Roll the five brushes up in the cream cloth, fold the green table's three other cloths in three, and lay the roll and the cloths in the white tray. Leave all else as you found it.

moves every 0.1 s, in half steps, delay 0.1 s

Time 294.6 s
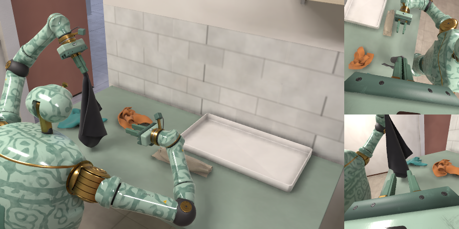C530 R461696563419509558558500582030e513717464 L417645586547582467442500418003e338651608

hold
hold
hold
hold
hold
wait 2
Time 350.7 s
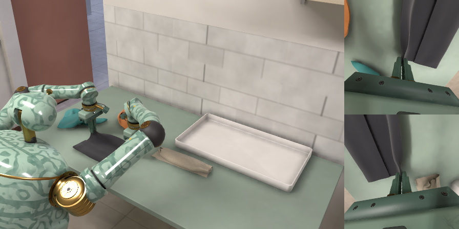C530 R467731572504600504558494582004e486664501 L413731607503600504442505419005e340684607

R482488474509500494500 L480486473510500493500
R480492473510500493500 L480492473510500493500
R480494473510500493500 L479496472510500493500
R480498473510500493500 L479498472510500493500
R482502471512500491500 L482500471510500493500
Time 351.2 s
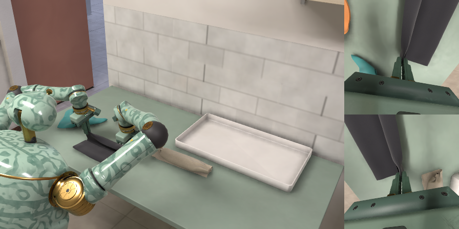C530 R462728565510598514557483580004e489659494 L408728600510598514443517420005e332683607

R482506474513500490500 L482506474512500491500
R484512475513500490500 L482514474513500490500
R484518478512500491500 L484518478514500491500
R486522479513500492500 L486522479513500492500
R489524484514500491500 L489526482513500492500
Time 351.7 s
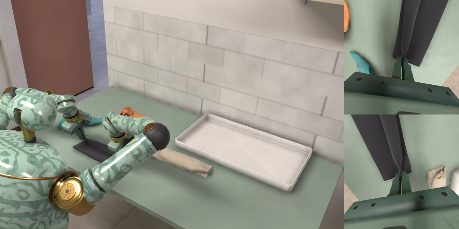C530 R458731558519595526555468577004e490658489 L403731593518595526445532423005e327685607

R490526487513500490500 L489528484512502491500
R493522492509500492500e504512508 L493522490510502493500
R496514495506500495500e508520506 L495516494506500495500
R500506497
L498502499501500498500
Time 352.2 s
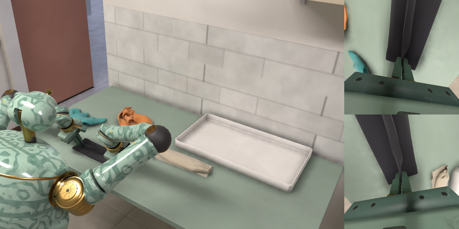C530 R456737556525591534552458574004e491661490 L401737590524591534447541426005e325689608

hold
hold
hold
R500498500501500498510 L500496500500500500510
R500498500503500500511e507510498 L500494500503500500511
R501496498 L500494500
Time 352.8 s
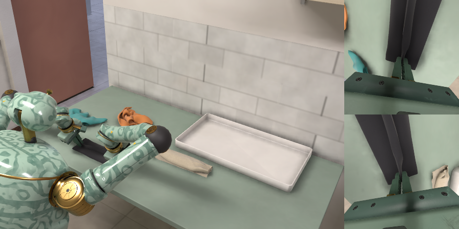C530 R456737556525591534552458574015e492661490 L401737590524591534447541426010e325689608

R501494498500500500507 L500494500500498500507
R500494500 L500492500
R498492499 L498490499
R496490492498500503500 L496490492496500502500
R491488488494500505504 L492488487494500505504
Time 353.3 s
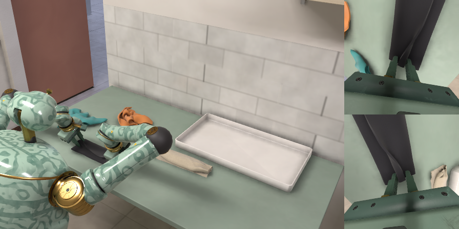C530 R456736556525591534552458574022e492662489 L401736590524591535448542426023e325687607

R489486484490500507500 L489486484490500507500
R487484480486500509500 L486486482486500509500
R484482475480500513500 L482484477480500513500
R480480473477500518504 L482480471478500516504
R482476477477500518500 L484474475477500518500
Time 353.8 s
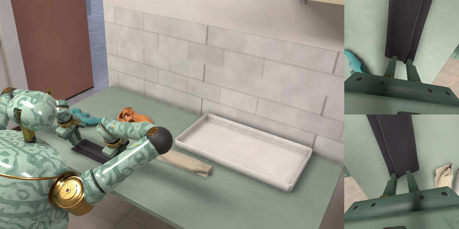C530 R453732551517596524555471578026e492661487 L398732586516596524445529422027e325685607

R488470483478500516500 L489468482478500516500
R492460491480500513500 L493460490480500513500
R496452495484500511500 L496452495484500511500
R498450499487500510500 L498450499487500508500
R499452502490500507500 L503454500490500507500
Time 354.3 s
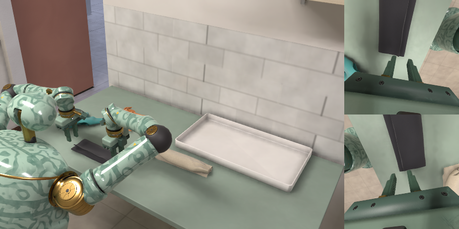C530 R450723547504600505558494581030e492658486 L395722582503600505442506419031e327680606

R500470503495500504500 L502470501
L500488500499500502500
hold
hold
L498500499
B501506500
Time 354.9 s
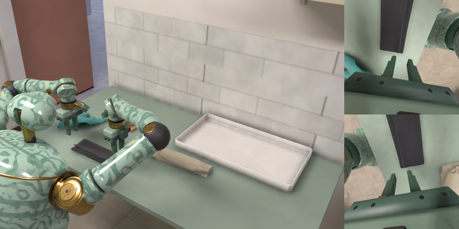C530 R450716548500600500558500581030e490656486 L396716582500600500442500418031e328676606

B503516500
B505528500
B507538500
B508547500
R498498499 B509554501
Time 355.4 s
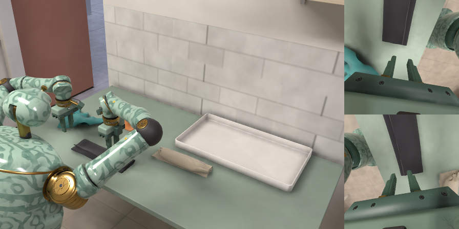C530 R442716556500600501558500581030e482656495 L388716590500600501442500418031e320676614

B510560501
B511563500
B512564500
B511563501
B510560500
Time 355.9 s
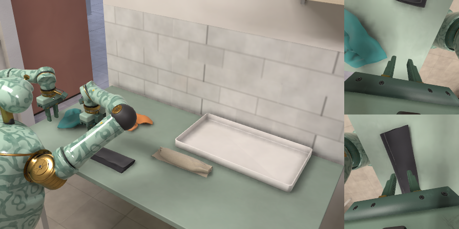C530 R419716580500600500558500582030e459656518 L364716614500600500442500418031e297676637

B509553500
B508547500
B507538500
B505527501
B503515501
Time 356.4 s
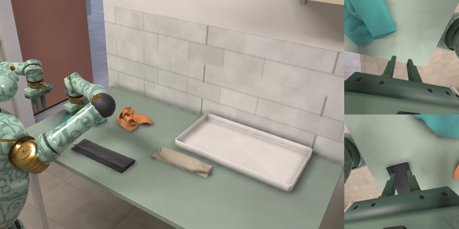C530 R399716600500600500558500582030e439656538 L344716634500600500442500418031e277676657

hold
hold
hold
hold
R506498512500494500500 L514500508500496500500
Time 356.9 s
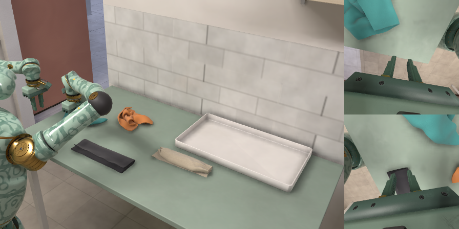C530 R397716602500600500558500582030e437656541 L342716636500600500442500418031e274676660

R517500528500486500503 L532500517500490500500
R526502545500480500500 L549504524500484500500
R531502556500476500506 L559506531500480500500
R533502560500472500500 L562508534501480498500
R533506562500470500503 L560510530501478498500
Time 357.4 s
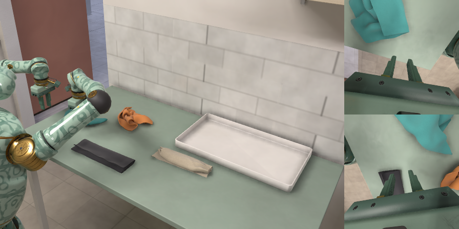C530 R402717611500600500546500589036e435657546 L352717642499600500452499412031e283676659

R534508565503470500500 L554512525501478498500
R534508565503470500500 L547514520501478498500
R534510565501468498500 L539516512501478498500
R534512565501468498504 L529518504501478498500
R532518564503470500500 L520520497501478498500
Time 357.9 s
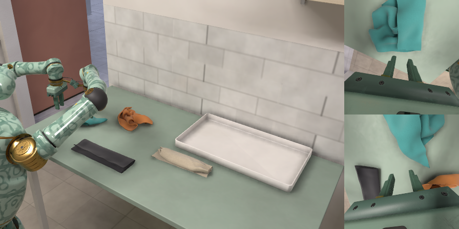C530 R411719629500600499518501598039e429661559 L366721648500600500471500404031e295678658

R531524563503470500500 L513522492501480498500
R529534559503470500500 L510524493501482498500
R525538554501472498500 L508528493500482500500
R519534542501480498500 L505522494500486500500
R514524528503486500500 L504514495500490500500
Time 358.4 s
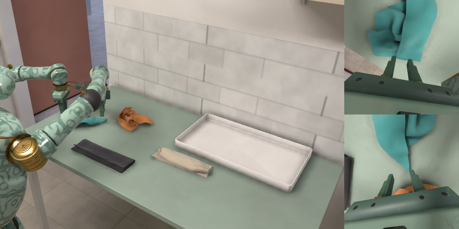C530 R419727645500600499490501600043e420670573 L370728647500600500490500401031e298683658

R508512513503492500500 L501506496
R502502504
hold
hold
hold
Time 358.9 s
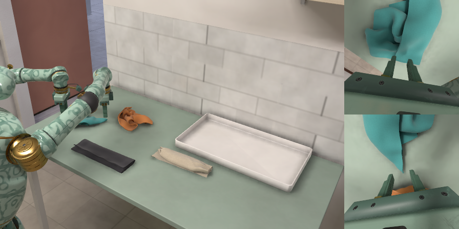C530 R421730649500600500483500599043e417674576 L370730646500600500494500400031e299685658

hold
R496512499 L500508500
R494526498 L500520500
R494532498 L498526499
R496530499500500500497 L498524499
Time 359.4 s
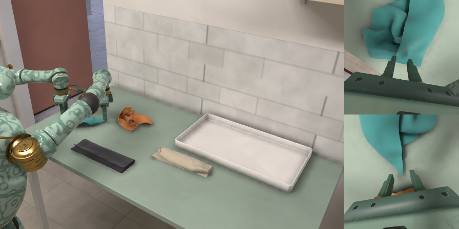C530 R421734649500600500483500599043e418676576 L371733647500600500494500400031e299686658

R494530498 L498522499
R494528498 L498522499
R496518499
L500502500
hold
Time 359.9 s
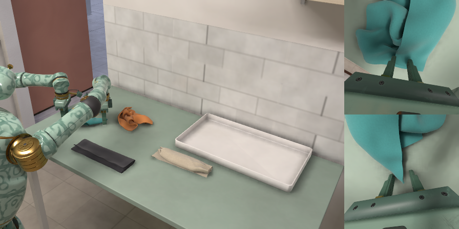C530 R420741649500600500483500599040e419679577 L370738647500600500494500400031e299690659

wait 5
R500496500
hold
R498498499
hold
hold
L498500499
hold
L498502499
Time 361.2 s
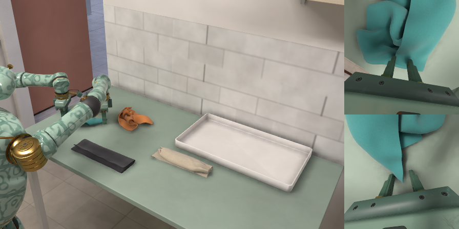C530 R419740649500600500483500599040e419679577 L371738647500600500494500400031e299690659

L498504499
L498504499
L500504500
L500504500
L498504499
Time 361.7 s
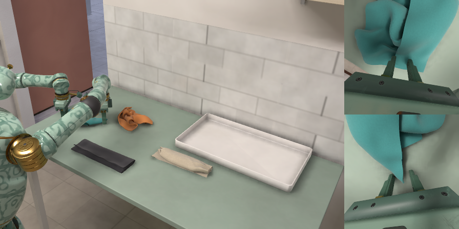C530 R419740649500600500483500599040e419679577 L370739647500600500494500400031e298690659

L498498499
hold
hold
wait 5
L500502500
hold
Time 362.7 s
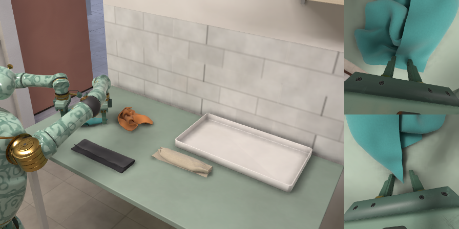C530 R419740649500600500483500599040e419679577 L370739647500600500494500400031e298690659

L498502499502500501494
hold
hold
hold
L498502499500500500495
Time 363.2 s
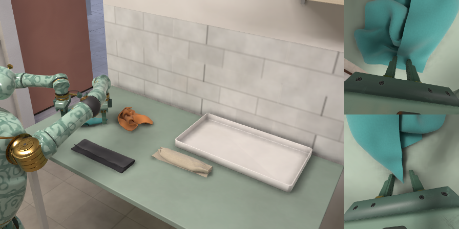C530 R419740649500600500483500599040e419679577 L370739647500600500494500400025e299690659

hold
L500502500500500500494
hold
L500502500500500500495
hold
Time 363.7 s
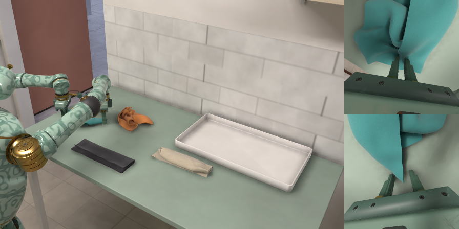C530 R419740649500600500483500599040e419679577 L370739647500600500494500400011e299690659

L500502497501500498497
hold
L500504500500502500497
hold
L500502500500500500500
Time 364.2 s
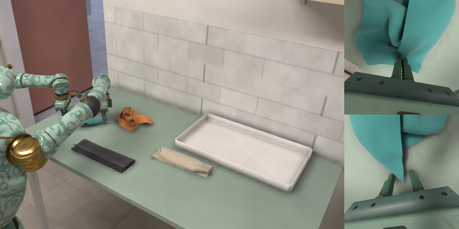C530 R419740649500600500483500599040e419679577 L370739647500600500494500400004e298690659

hold
L500502500500500500497
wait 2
L500502500500500500504
R500498500500500500494
hold
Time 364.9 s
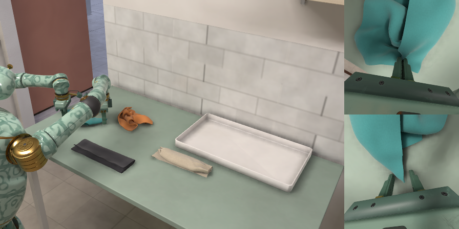C530 R419740649500600500483500599040e419679577 L370739647500600500494500400004e299690659

hold
R498500499500500500494
hold
R500500500500500500497
hold
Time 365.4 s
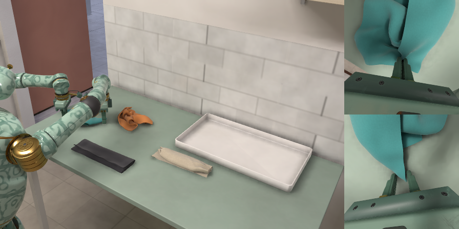C530 R419740649500600500483500599025e419679577 L370739647500600500494500400004e299690659

hold
R500498497500500500494
hold
R500498500500500500494
hold
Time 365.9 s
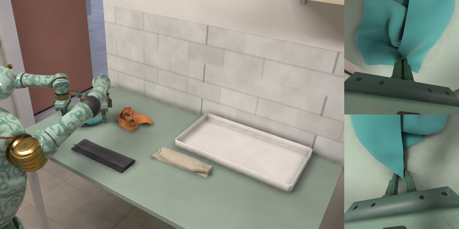C530 R419740649500600500483500599013e419679577 L370739647500600500494500400004e299690659

hold
R500500500500500500495
hold
R498498499500500500497
hold
